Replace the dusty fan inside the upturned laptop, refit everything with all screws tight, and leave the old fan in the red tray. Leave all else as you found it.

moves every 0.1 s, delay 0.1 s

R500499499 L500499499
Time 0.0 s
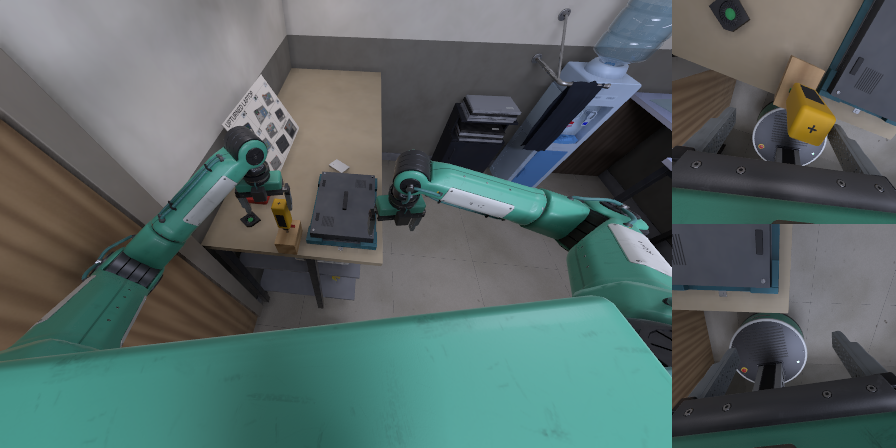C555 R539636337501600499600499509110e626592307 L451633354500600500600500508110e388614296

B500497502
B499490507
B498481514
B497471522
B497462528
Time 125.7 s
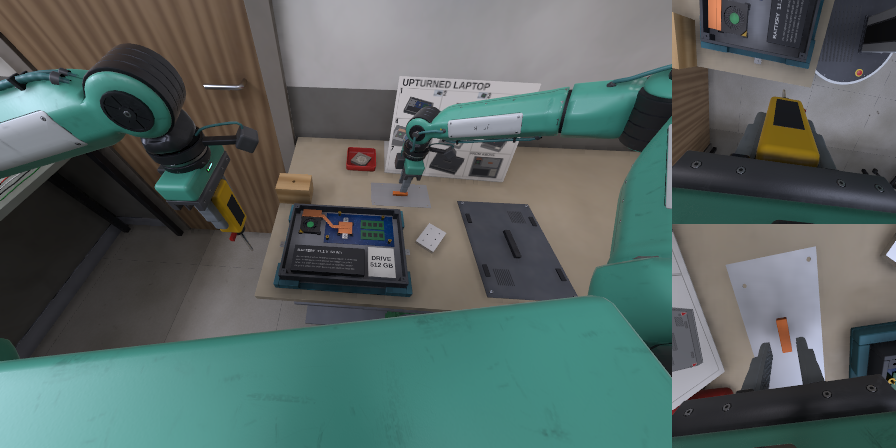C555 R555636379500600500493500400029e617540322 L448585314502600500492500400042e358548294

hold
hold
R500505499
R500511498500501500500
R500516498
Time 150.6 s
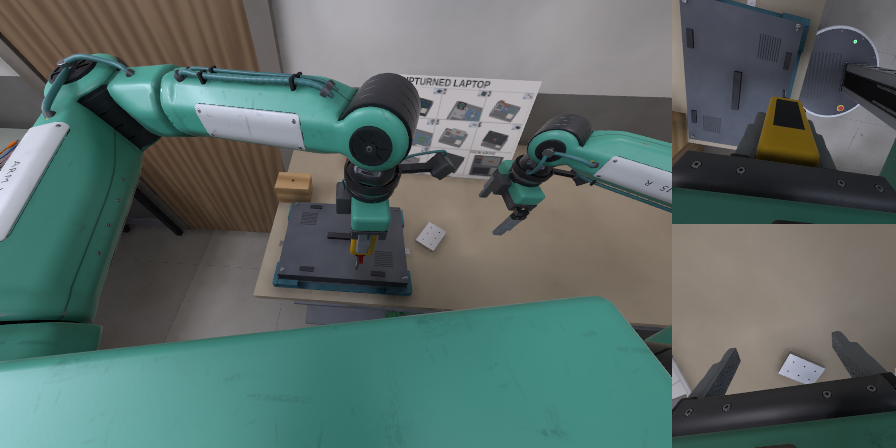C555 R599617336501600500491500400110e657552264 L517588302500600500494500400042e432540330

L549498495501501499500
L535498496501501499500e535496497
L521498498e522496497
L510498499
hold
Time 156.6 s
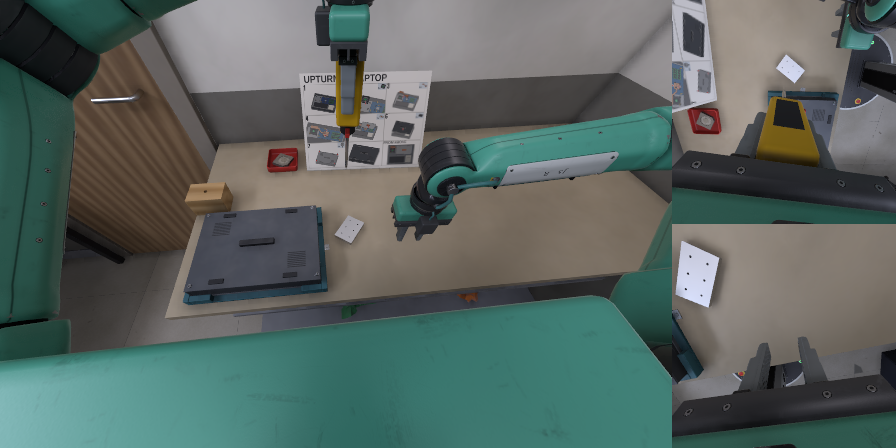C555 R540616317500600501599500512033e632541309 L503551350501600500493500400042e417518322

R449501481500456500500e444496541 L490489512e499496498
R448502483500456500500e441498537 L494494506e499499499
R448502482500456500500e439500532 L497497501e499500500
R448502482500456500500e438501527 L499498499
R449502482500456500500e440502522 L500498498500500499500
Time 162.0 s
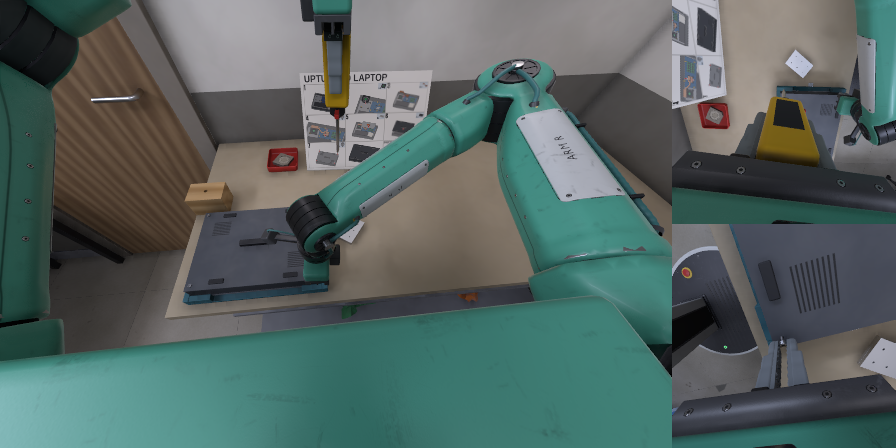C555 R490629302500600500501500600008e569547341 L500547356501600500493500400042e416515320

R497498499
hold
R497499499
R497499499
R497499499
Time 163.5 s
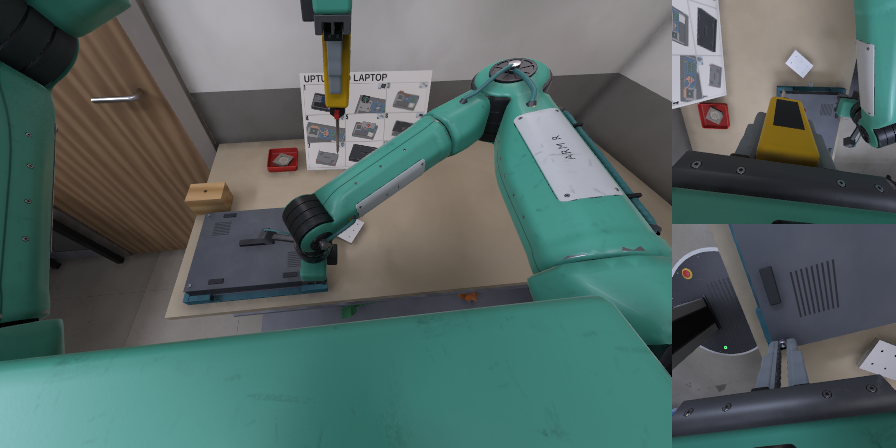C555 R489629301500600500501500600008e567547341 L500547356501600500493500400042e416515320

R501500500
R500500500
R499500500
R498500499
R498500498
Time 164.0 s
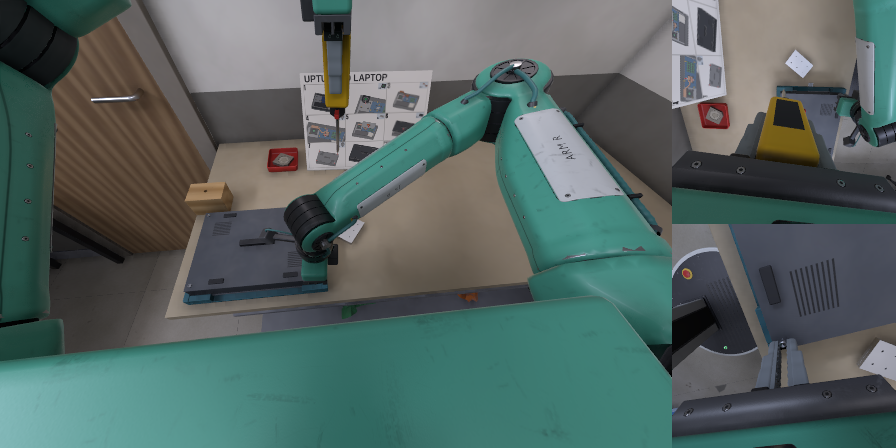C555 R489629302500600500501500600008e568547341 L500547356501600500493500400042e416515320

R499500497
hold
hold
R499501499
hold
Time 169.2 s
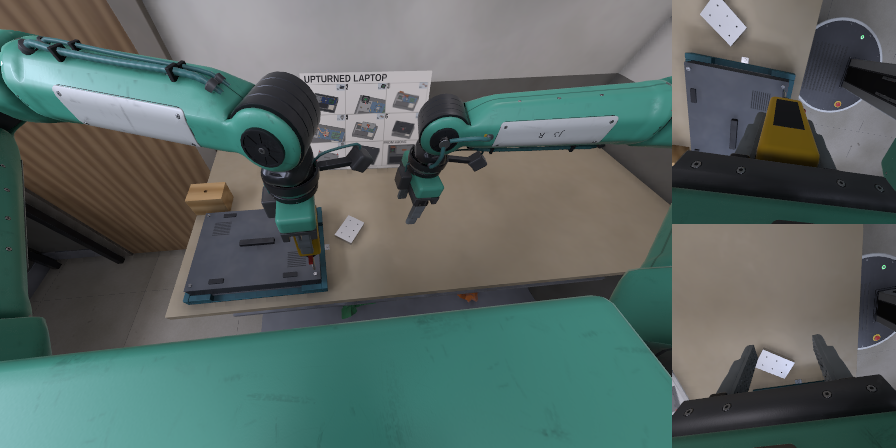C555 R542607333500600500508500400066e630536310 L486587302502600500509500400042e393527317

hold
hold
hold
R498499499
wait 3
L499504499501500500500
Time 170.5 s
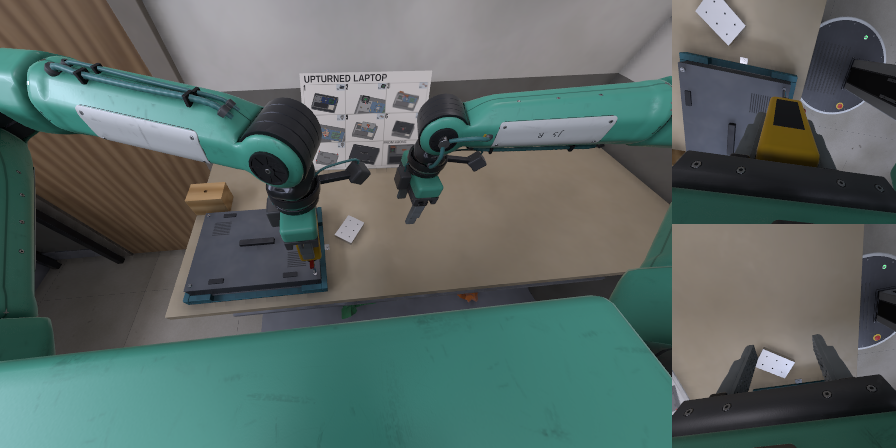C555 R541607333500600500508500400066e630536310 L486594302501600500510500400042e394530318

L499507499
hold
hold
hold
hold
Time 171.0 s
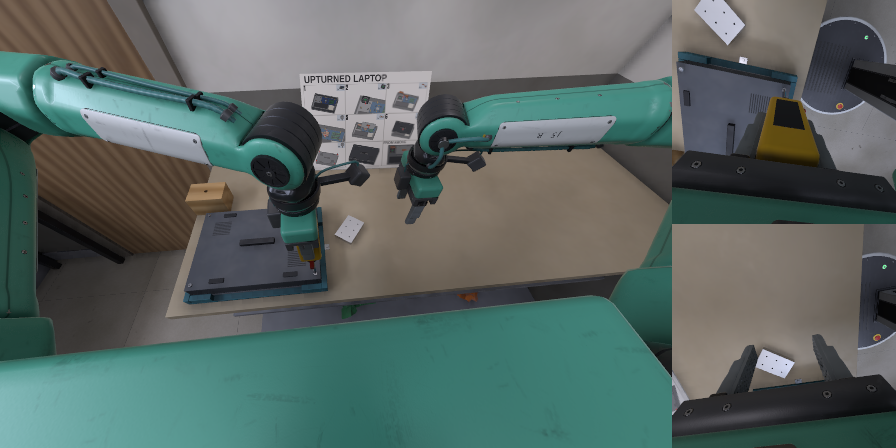C555 R541607333500600500508500400066e630536311 L486594302501600500510500400042e394531319

hold
hold
hold
hold
hold
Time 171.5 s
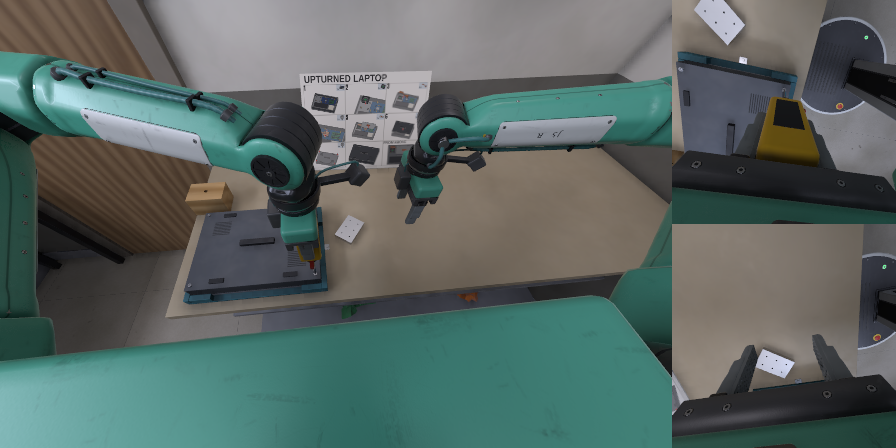C555 R541607333500600500508500400066e630536311 L486594302501600500510500400042e394531319

hold
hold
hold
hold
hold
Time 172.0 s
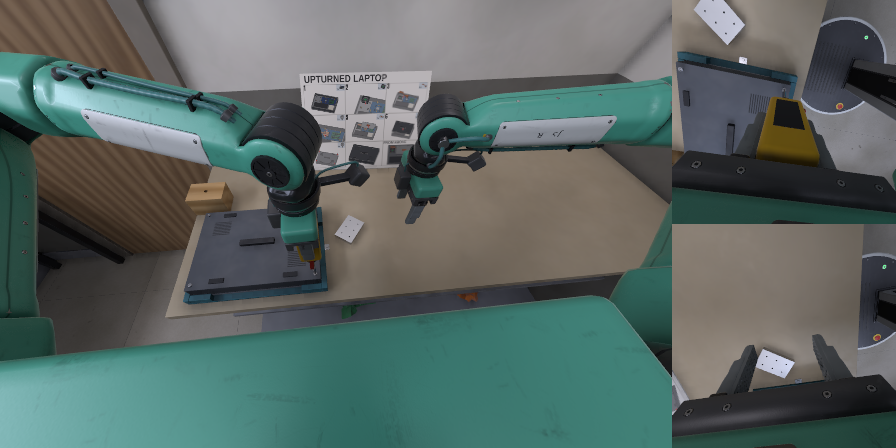C555 R541607333500600500508500400066e630536311 L486594302501600500510500400042e394531319

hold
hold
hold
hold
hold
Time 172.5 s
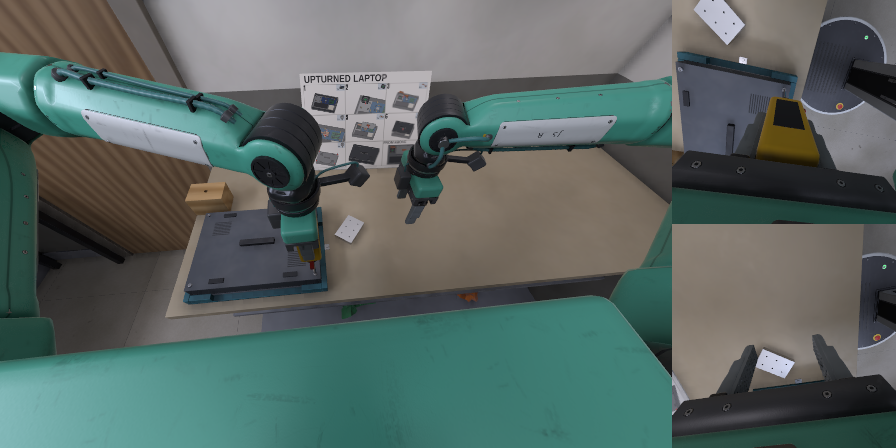C555 R541607333500600500508500400066e630536311 L486595302501600500510500400042e394531319

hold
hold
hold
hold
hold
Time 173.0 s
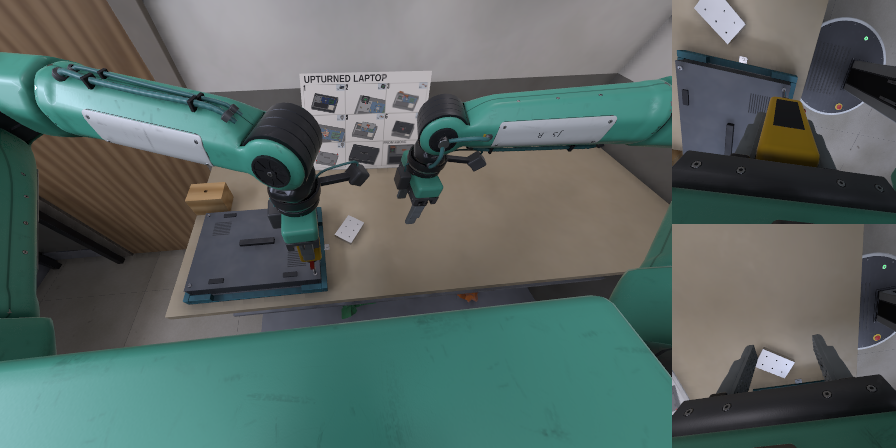C555 R541607333500600500508500400066e630536311 L486595302501600500511500401042e394531319

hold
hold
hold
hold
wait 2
L499501498500500500500
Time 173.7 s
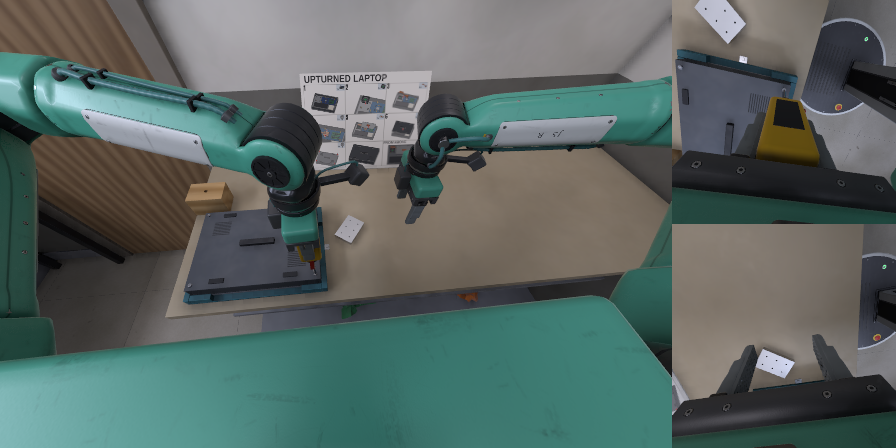C555 R541607333500600500508500400066e630536311 L486595302501600500512500401042e394531319

L499496498500498500500
L499490499
L499485503
L497485518e494494495
L496488536e490498495
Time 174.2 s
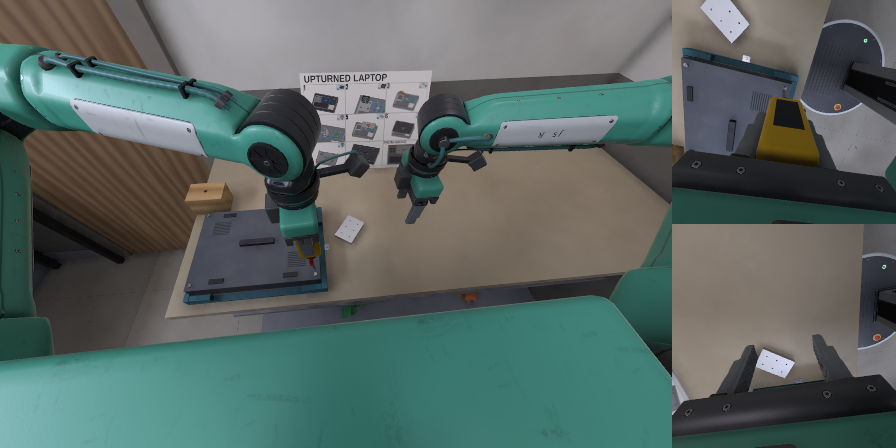C555 R541606333500600500508500400066e630536311 L485590306501600500513500401042e392529317

L494491553501501500500e491504497
L492494563501502500500e494510500
L492496567e498510502
L492498565501501500500e503508504
L493498554501502500500e506507505
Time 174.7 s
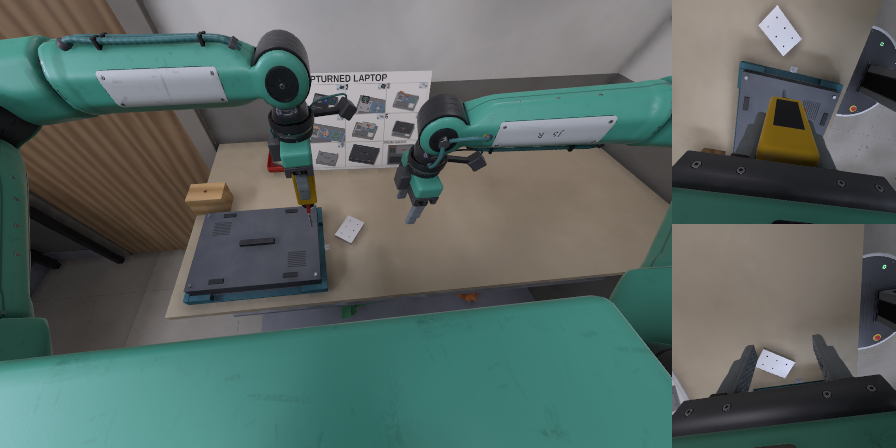C555 R541607333500600500508500400066e630536310 L483588336501600500511499401042e390532317

L494498541e505505504
L497498525e505502503
L499498512
L500498504
hold
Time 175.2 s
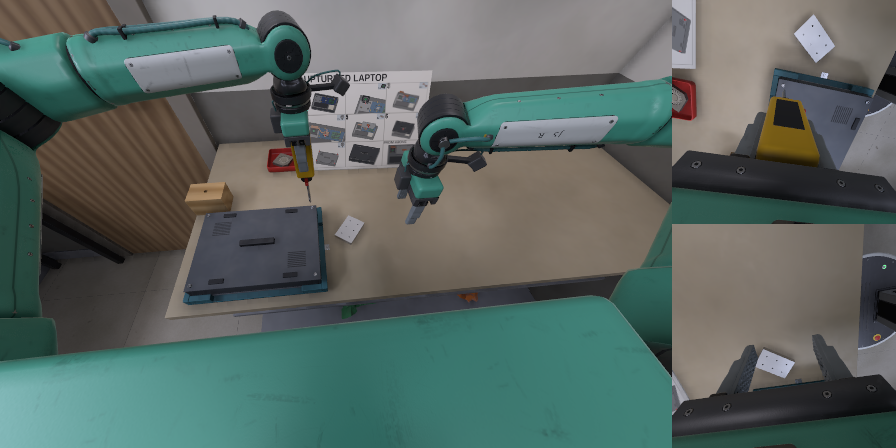C555 R541607333500600500508500400066e630536310 L481588353501600500510500400042e393534319

hold
L500504499500501499500
L500509499
L500513499
L500514499
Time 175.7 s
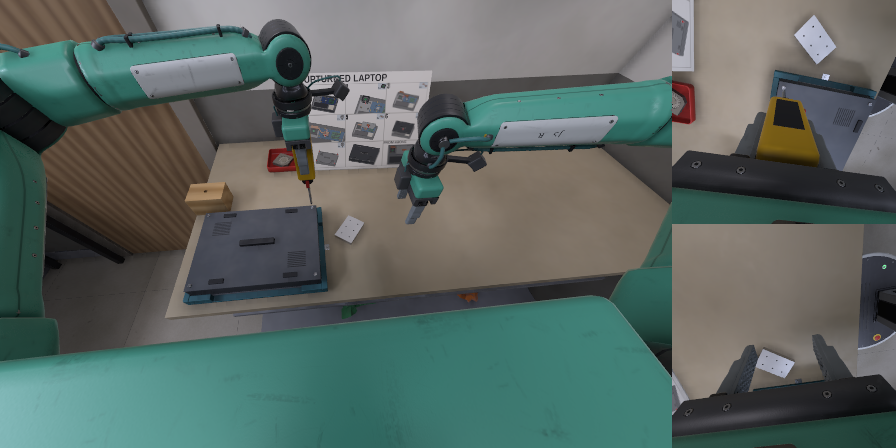C555 R541607333500600500508500400066e630536310 L481592353502600500509500400042e393536319

L500512498
L500509498
hold
L499508499500500499500
hold
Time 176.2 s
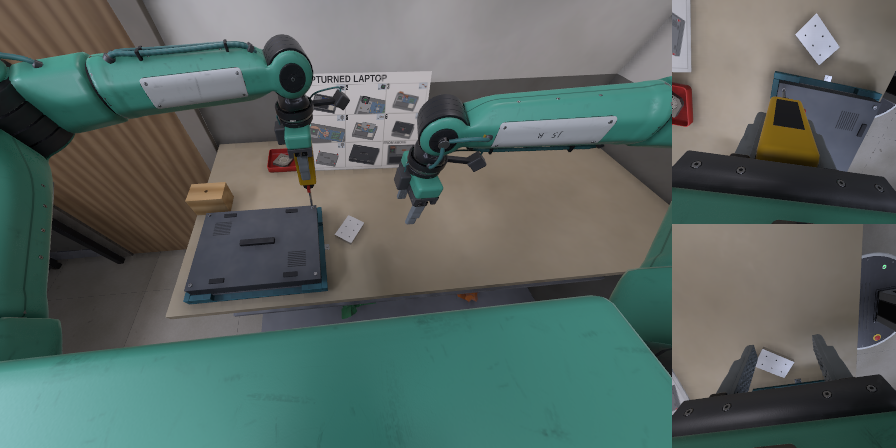C555 R541607333500600500508500400066e630536311 L481594354502600501509501400042e393538320

hold
hold
hold
hold
hold
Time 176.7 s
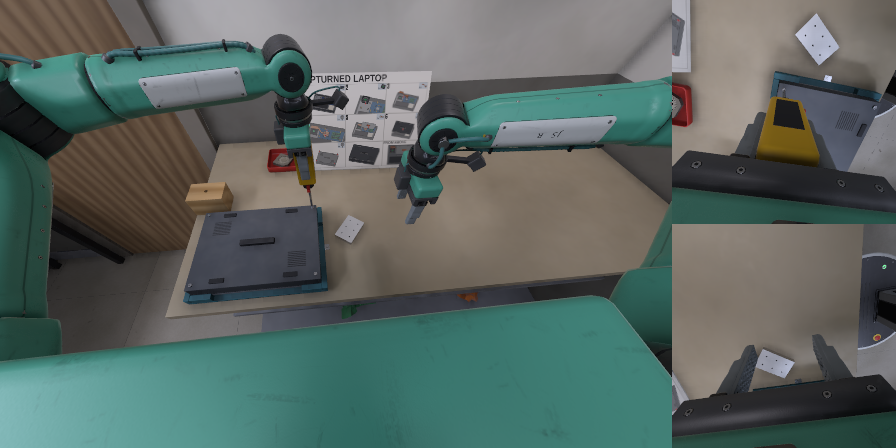C555 R541607333500600500508500400066e630536311 L481594354502600501509501400042e393538320

hold
L500507499
hold
hold
hold
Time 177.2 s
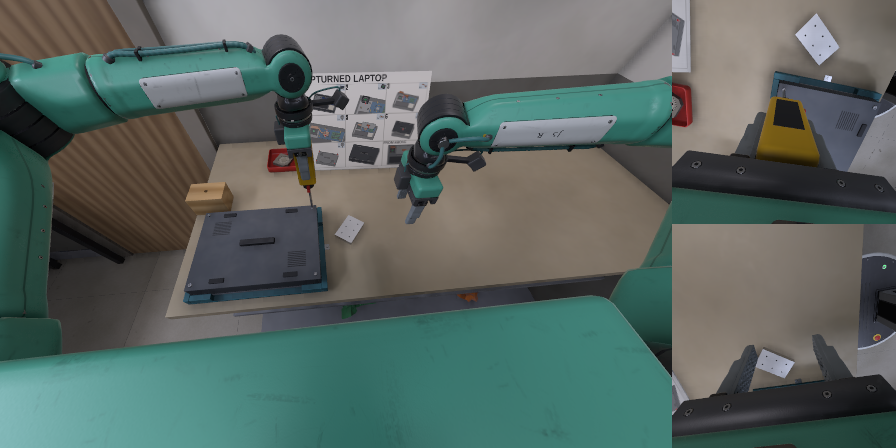C555 R541607333500600500508500400066e630536311 L481594354502600501509501400042e393538320

hold
hold
hold
hold
hold
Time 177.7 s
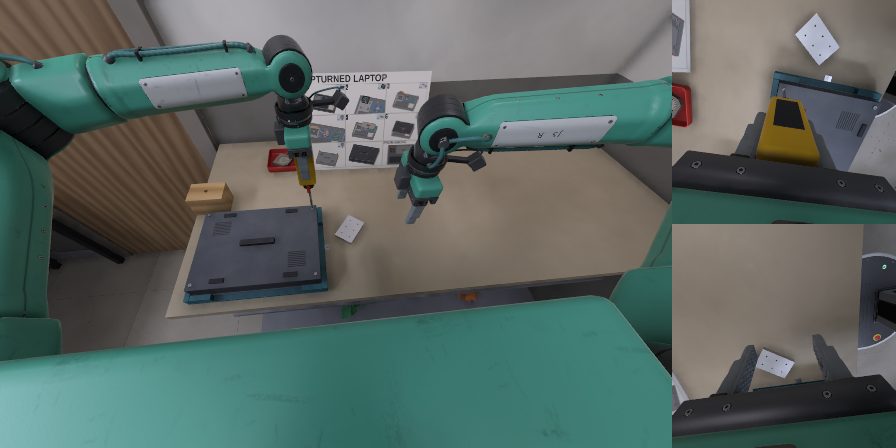C555 R541607333500600500508500400066e630536311 L481595353502600501509501400042e393538320

hold
hold
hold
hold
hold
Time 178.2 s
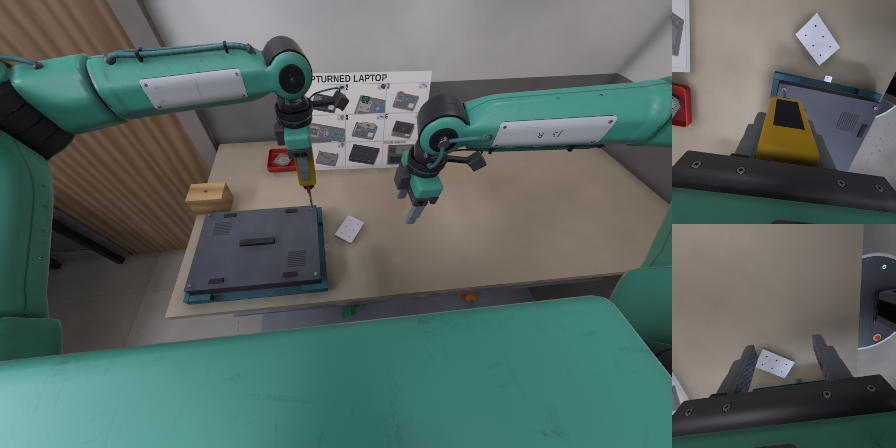C555 R541607333500600500508500400066e630536311 L481595353502600501510500400042e393538320

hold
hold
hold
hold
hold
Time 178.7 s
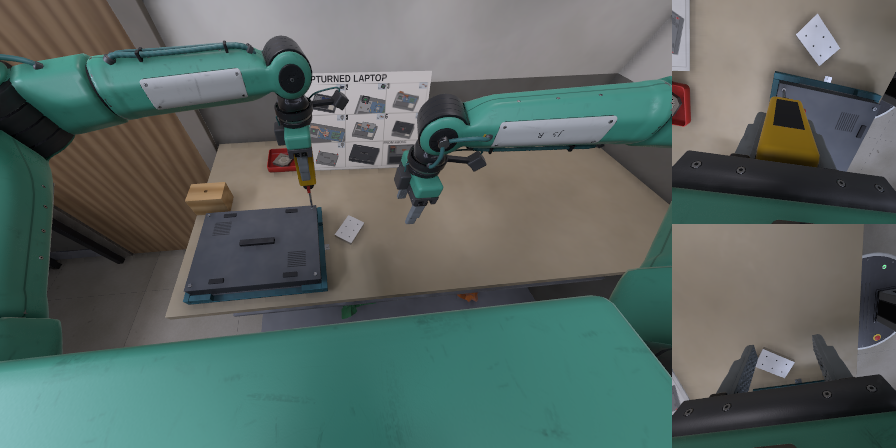C555 R541607333500600500508500400066e630536311 L481595353502600500511500401042e393538320

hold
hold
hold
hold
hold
L500501499500500500500
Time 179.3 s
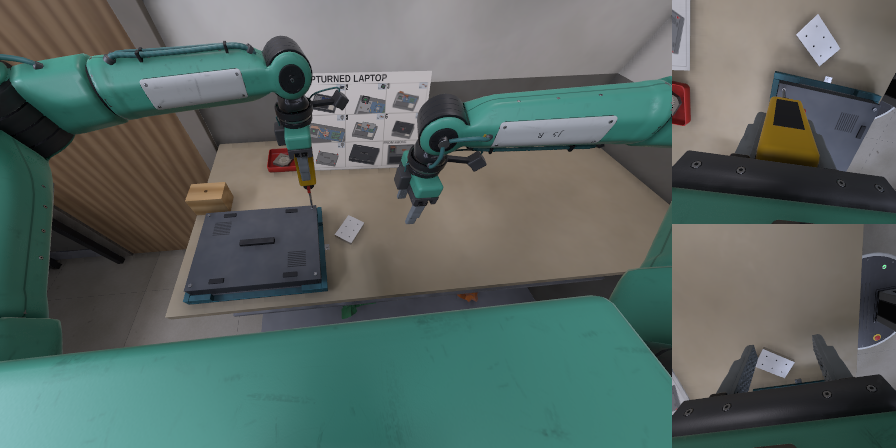C555 R541607333500600500508500400066e630536311 L481595353502600501511500401042e393538320

L500496499500498500500
L499490499
L497484498
L485483496e488490492
L470487495
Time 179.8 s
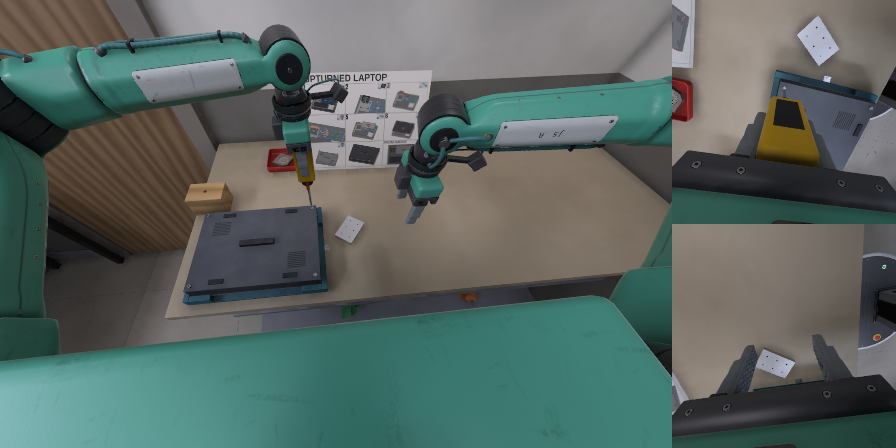C555 R541607333500600500508500400066e630536310 L478590353502600501513501401042e390535318

L453491494
L440494494500501500500
L435497493e454505466
L435497492500501500500e455506462
L435498492e458508460
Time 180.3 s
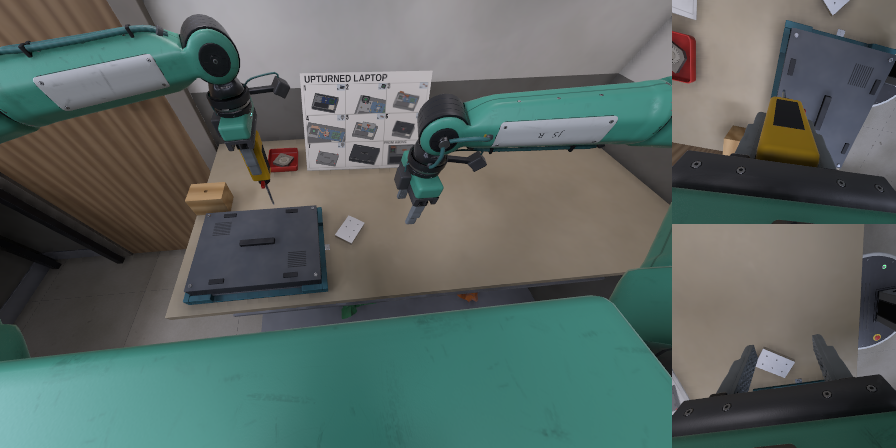C555 R541607333500600500508500400066e630536310 L448588350502600501511501401042e367537301

L435499493500501500500e462509459
L435499493500502500500e467508459
L438499493e473506461
L449498494
L463498495
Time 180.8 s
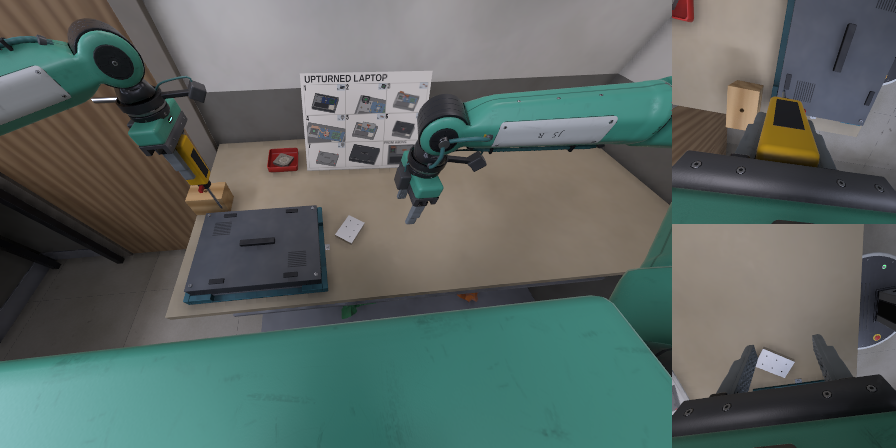C555 R542606333500600500508500400066e630535310 L416588348503600501510500400042e351540282

L478498497500501501500
R501500499 L489498499
L496498499
hold
hold
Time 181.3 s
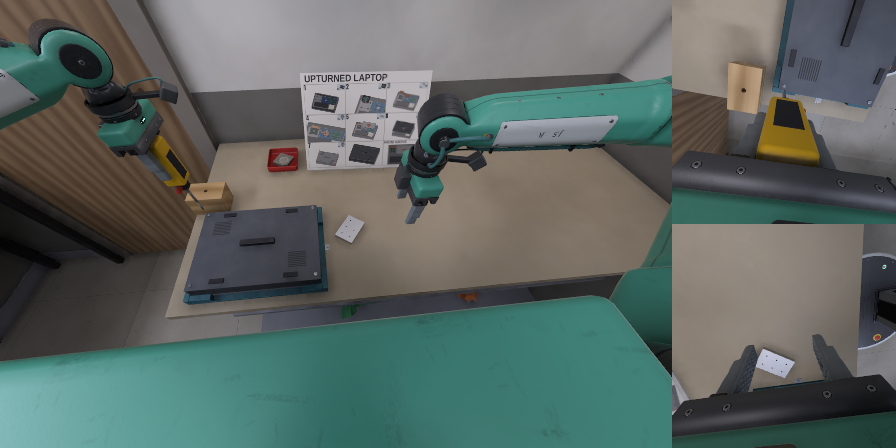C555 R542606333500600500508500400066e630536310 L407588347502600500509500400042e347542275

hold
hold
hold
L502498500
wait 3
L501503498
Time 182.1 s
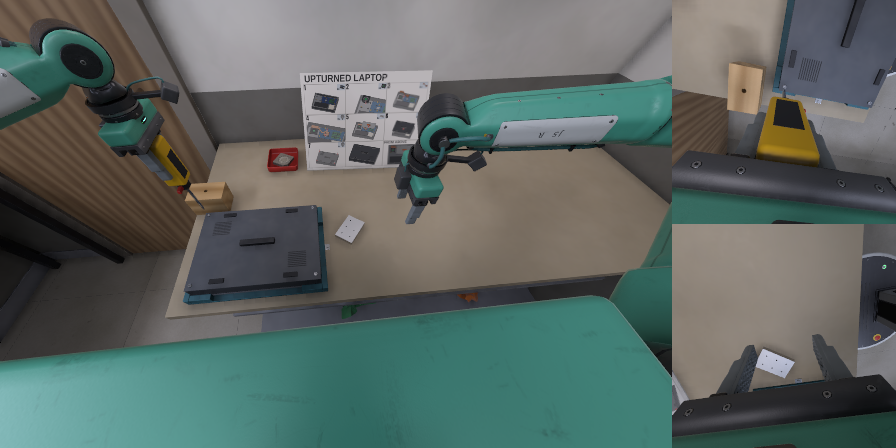C555 R541606333500600500508500400066e630536310 L407588347502600500509500400042e347542275

L502508498500499500500
L502512498
L501513499
L501511499
L500509499
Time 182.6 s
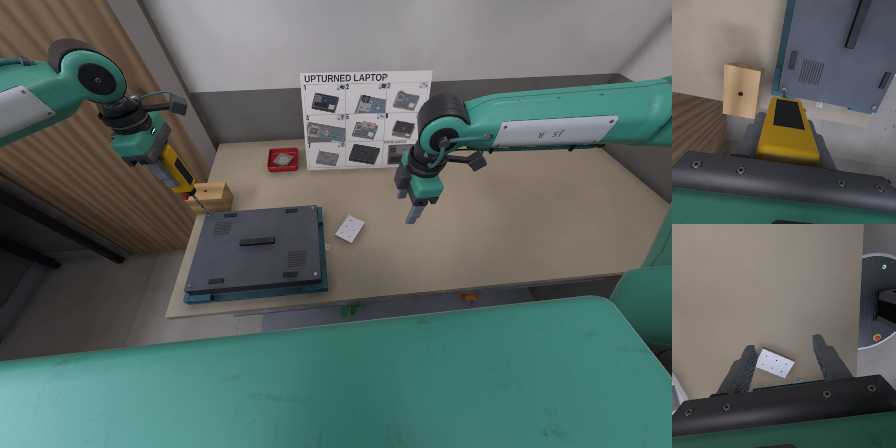C555 R541606333500600500508500400066e630536310 L408594347502600500510500400042e347544275

L501507499
hold
L500507499500500500500
hold
L500507499
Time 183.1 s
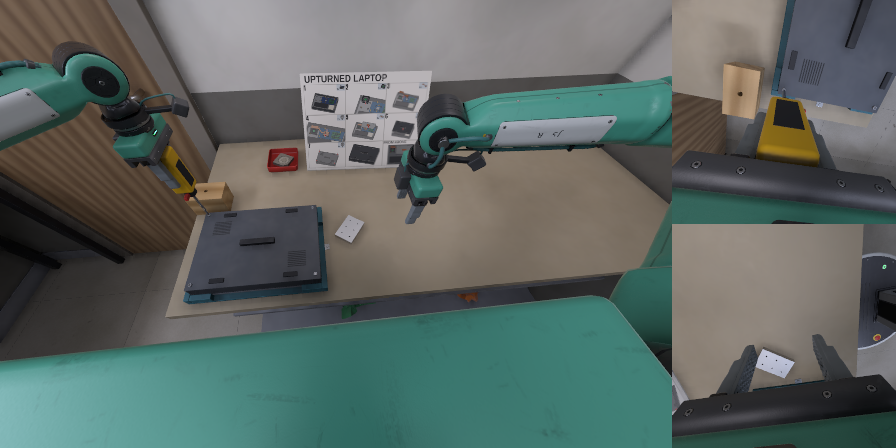C555 R541607333500600500508500400066e630536311 L408594348501600500510500400042e346545276

hold
hold
hold
hold
hold
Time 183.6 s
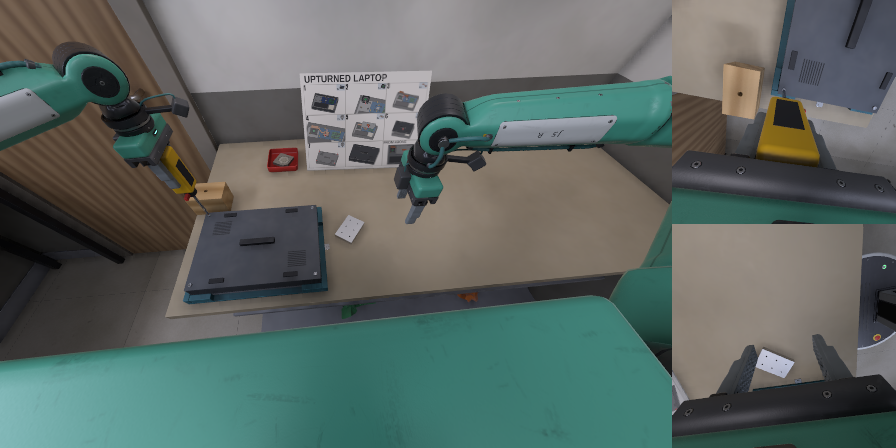C555 R541607333500600500508500400066e630536311 L408594348501600500510500400042e346545276

hold
hold
hold
hold
hold
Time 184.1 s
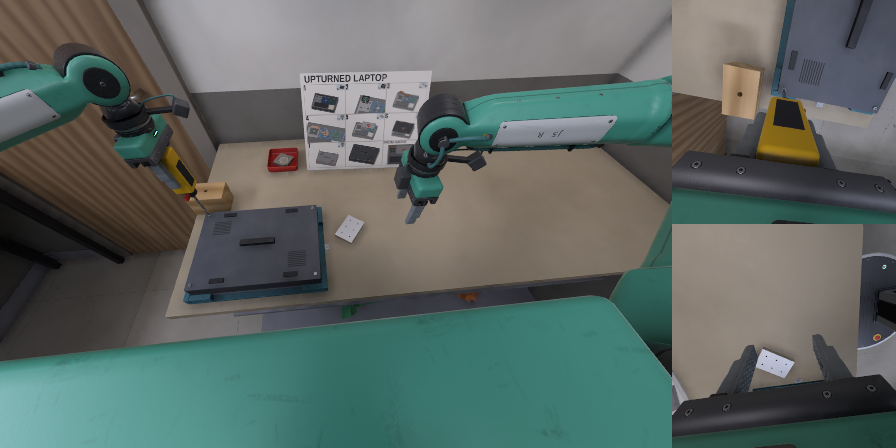C555 R541606333500600500508500400066e630536311 L408594348501600500510500400042e346545276

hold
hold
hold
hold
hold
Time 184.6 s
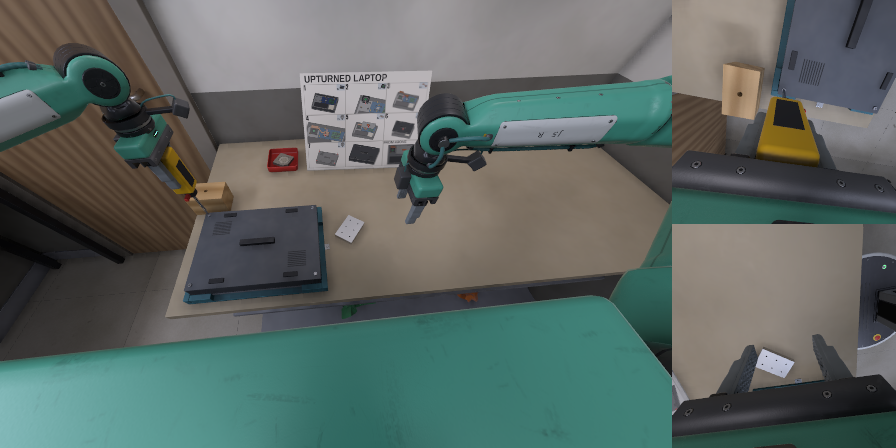C555 R541606333500600500508500400066e630536311 L408594348501600500510500400042e346545276

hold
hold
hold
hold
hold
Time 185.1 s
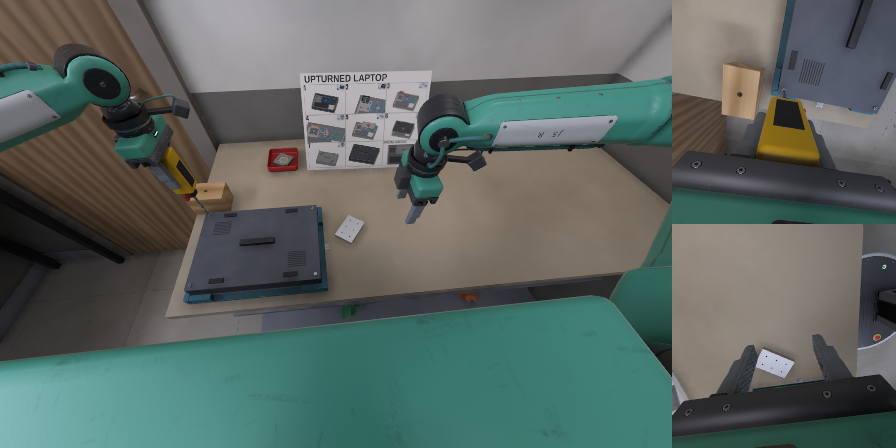C555 R541606333500600500508500400066e630536311 L408594348501600500510500400042e346545276

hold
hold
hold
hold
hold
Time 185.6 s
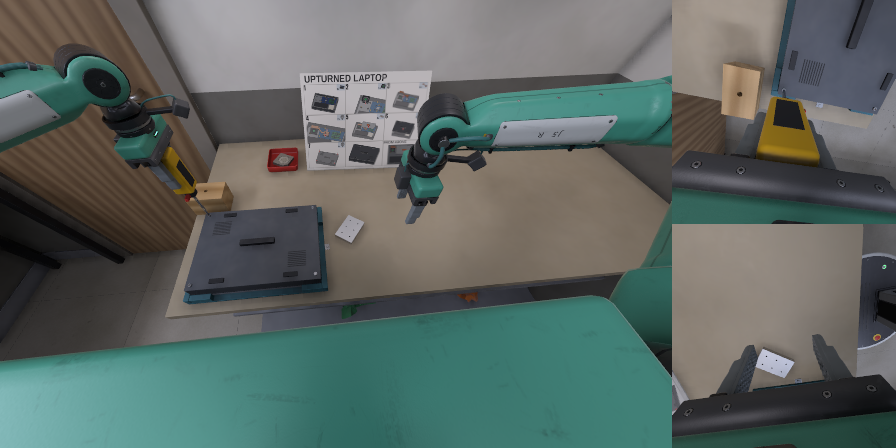C555 R541606333500600500508500400066e630536311 L408595348502600500510500401042e346545276

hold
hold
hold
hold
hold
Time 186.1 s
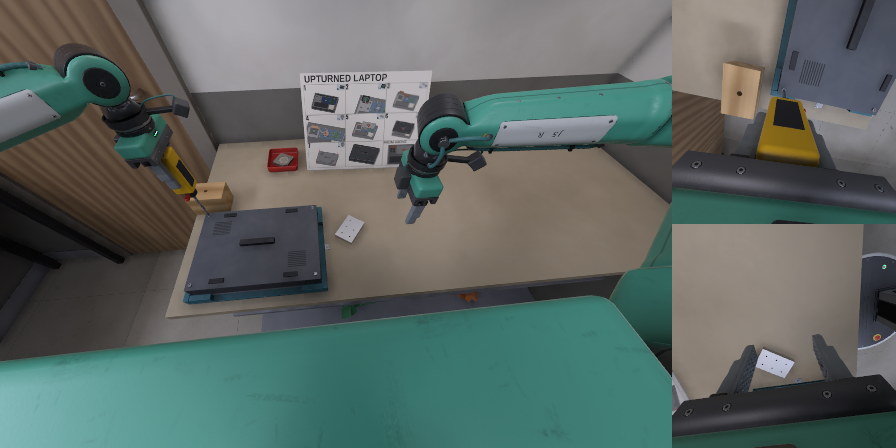C555 R541606333500600500508500400066e630536311 L408595348502600500512500401042e347545276

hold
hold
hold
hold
L500500499501500500500
L500496499500498500500
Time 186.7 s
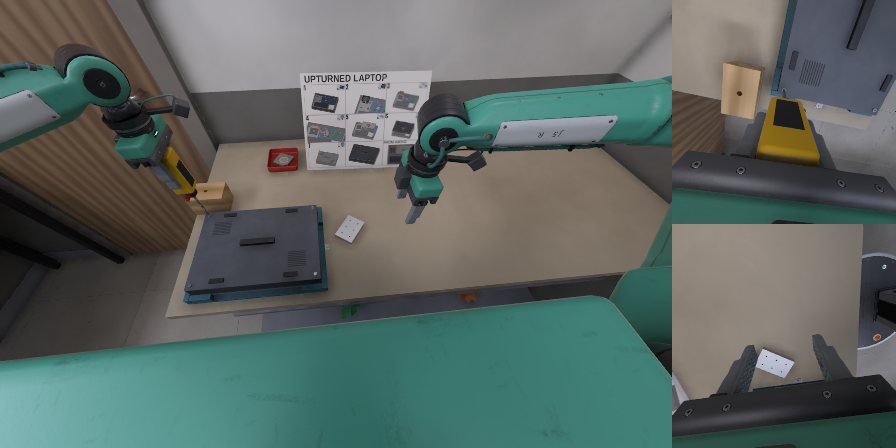C555 R541606333500600500508500400066e630536311 L408595347502600500512500401042e346545276

L500489500500498500500
L498483503e503491504
L493480518501502500500e506490510
L487484533501503500500e511493519
L485489540500503500500e513495522
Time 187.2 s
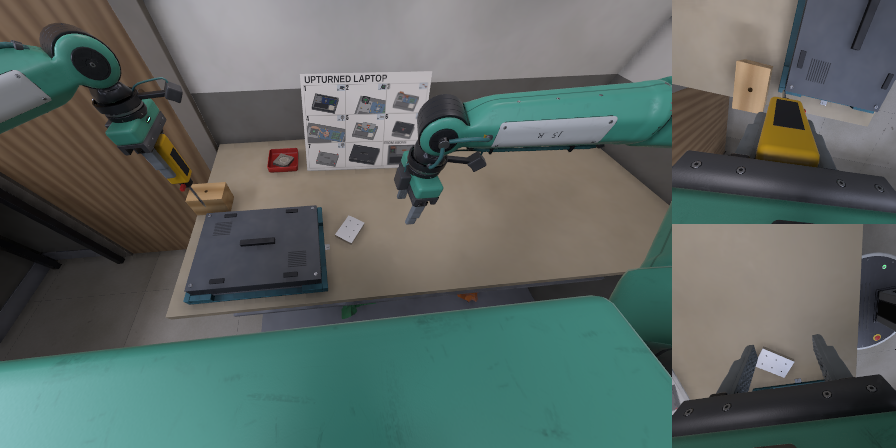C555 R541607333500600500508500400066e630536311 L405589353502600501512500401042e348543277

L486492538500503501500
L490495525501503501500
L495496512
L498497503
hold
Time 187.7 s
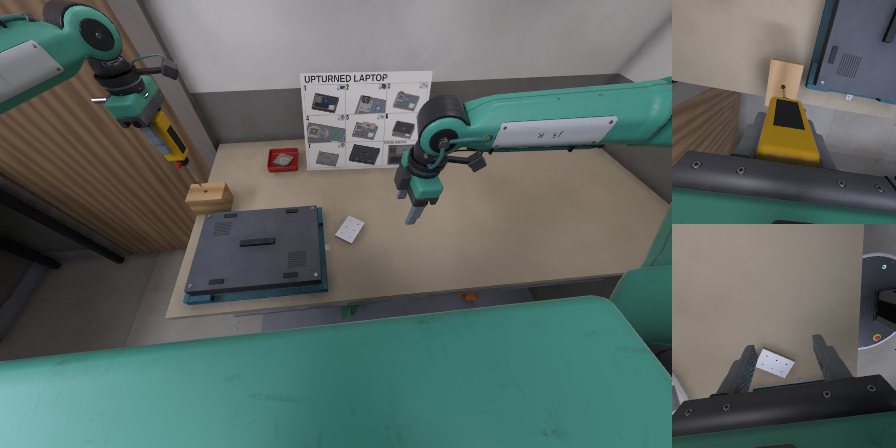C555 R542607333500600500508500400066e630536310 L400586368501600501508501400042e353541286

hold
hold
L501504500
L501510500499500500500
L501512499
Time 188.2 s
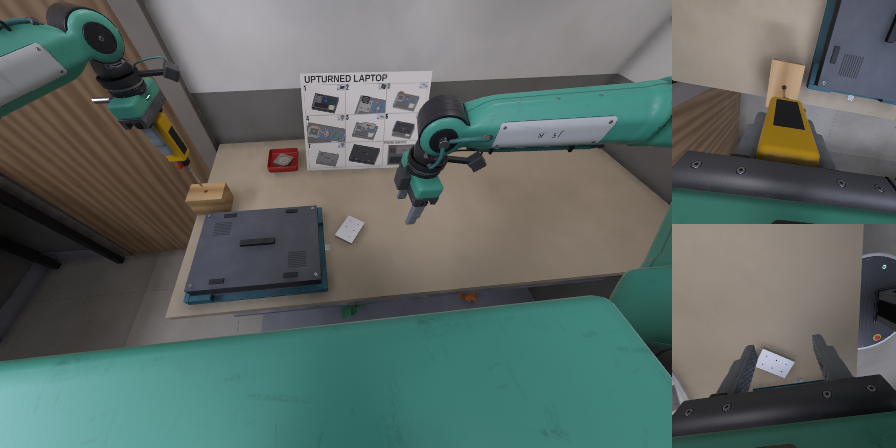C555 R541607333500600500508500400066e630536310 L400589368501600500508500400042e353542286

L501511499
L500510498
L500510498
L501515499
L500521499
